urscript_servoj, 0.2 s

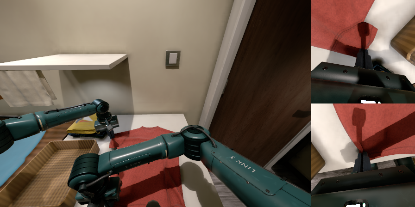R joints 72 -15 -95 92 -106 92 106, 251 156 27, -1 -4 -100, 4 -100 4, 4. L joints 83 41 -97 79 88 -76 -120, 540 243 31, 2 -4 -100, -37 93 -4, 2. Torso joints 336. Base. Head -1 31. Camera 119 -2 507, 85 -2 -52, -2 -100 0
servoj([1.2613, -0.2694, -1.6632, 1.6053, -1.8450, 1.6055, 1.8448]) # right
rq_move(247) # right
servoj([1.4568, 0.7181, -1.6884, 1.3783, 1.5436, -1.3288, -2.0974]) # left
rq_move(250) # left
set_torso([0.336])
set_base([0.000, 0.000, 0.0000])
set_head([-0.0202, 0.5479])

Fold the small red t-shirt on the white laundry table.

servoj([1.2622, -0.2738, -1.6629, 1.5994, -1.8428, 1.6084, 1.8435]) # right
rq_move(253) # right
servoj([1.4563, 0.7203, -1.6879, 1.3785, 1.5427, -1.3300, -2.0994]) # left
rq_move(253) # left
